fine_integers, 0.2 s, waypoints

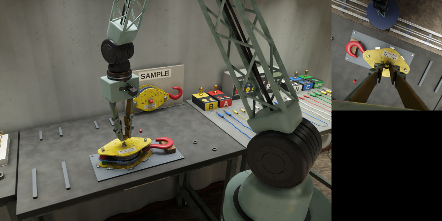R 279 -540 134, -1 -1 -100, 97 23 -1, 23. Camera 520 376 694, -38 -82 -44, -91 42 1
27923,-54036,13387,-19532,-24575,220,2289

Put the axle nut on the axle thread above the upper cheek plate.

28115,-53967,13187,-19303,-24761,19,1044
